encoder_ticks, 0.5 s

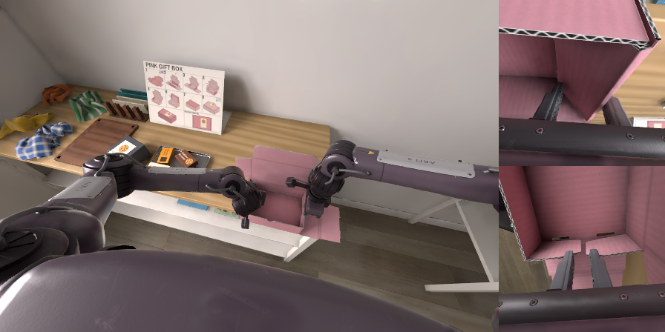R joints 83 37 -109 106 -69 -11 71, 404 -135 931, -1 0 -100, 100 -5 -1, 20. L joints 51 35 -89 109 -52 -71 -43, 447 79 910, 59 6 -81, -1 100 7, 49. Torso joints 852. Base. Head 12 55. Camera 122 16 1553, 56 12 -82, 21 -98 0
2996,2465,806,3254,1263,1923,2858,20,2629,2442,1034,3283,1455,1245,1559,49,852,0,0,2048,2185,2673

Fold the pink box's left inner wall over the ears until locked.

2985,2462,796,3244,1277,1907,2852,21,2480,2359,1215,3204,1253,1091,1607,16,851,0,0,2048,2185,2673
